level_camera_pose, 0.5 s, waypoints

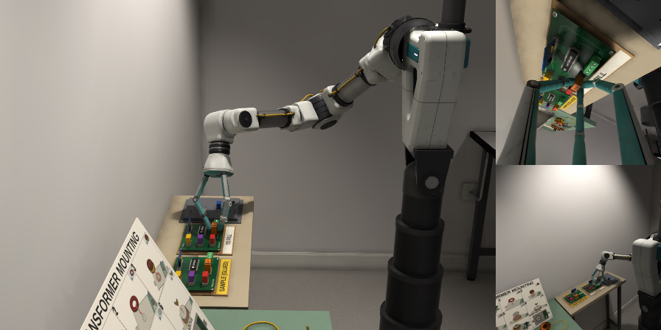R -88 695 1490, -4 86 -51, 100 3 -3, 7, tips 0 -13 199, 3 7 197, -4 7 197. Base. Camera 1537, 0 33 95, 100 0 0
R478674622496586449600503497007t500500500i500500500m500500500 B500500500

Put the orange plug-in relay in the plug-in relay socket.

R479677623496586449600503497029t500528488i475480485m525481485
